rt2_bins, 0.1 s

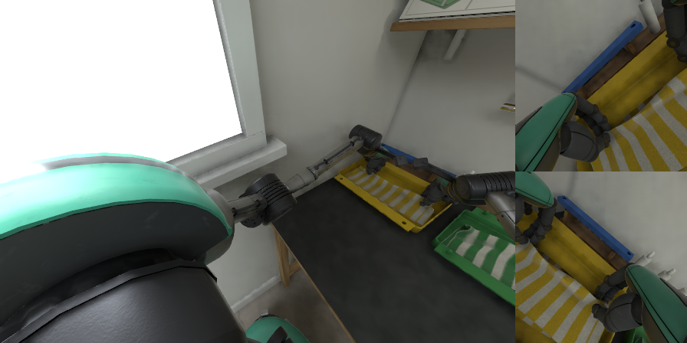R 685 32 30, 0 15 -99, 100 6 1, 0, tips 16 42 123, 23 56 125, 6 56 125, -10 44 56, -22 42 51. L 722 203 28, 4 8 -100, -98 21 -3, 0, tips 16 -41 122, 24 -54 124, 6 -55 123, -10 -43 56, -22 -42 51. Base. Head 50 35. Camera 135 68 514, 41 63 -66, 75 -64 -14

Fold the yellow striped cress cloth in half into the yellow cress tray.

0 128 128 128 128 128 128 255 128 128 128 128 128 128 128 128 128 128 128 128 128 128 128 128 128 128 128 128 128 255 128 128 128 128 128 128 128 128 128 128 128 128 128 128 128 128 128 128 128 128
